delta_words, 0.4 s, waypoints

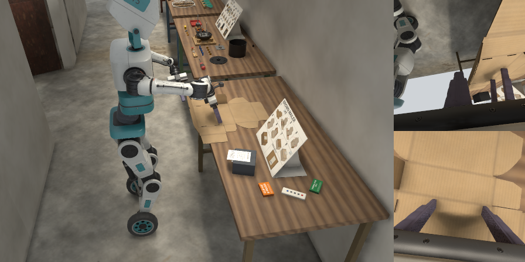R 119 1201 1779, 31 95 5, 17 0 -99, 112. L -97 1167 1917, 28 68 -68, 95 -10 29, 0. Base. Camera 2039, -1 60 80, 100 1 0

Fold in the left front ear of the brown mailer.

R left 4 down 10 near 1 tipleft 1 open 1 L left 1 down 20 away 48 tipnear 5 tipright 1 B500500500
